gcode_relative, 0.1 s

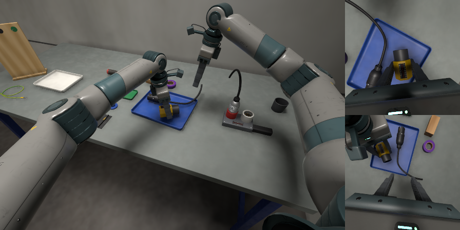R 691 -356 977, 12 14 -98, 77 -64 0, 61. L 671 -207 847, -3 -17 -98, -99 16 0, 54. Camera 134 -31 1385, 67 -24 -70, -34 -94 0

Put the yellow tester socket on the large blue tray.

T2 G91 G1 X0.0 Y0.0 Z0.0 A0.0 B0.0 C0.0 S44.4
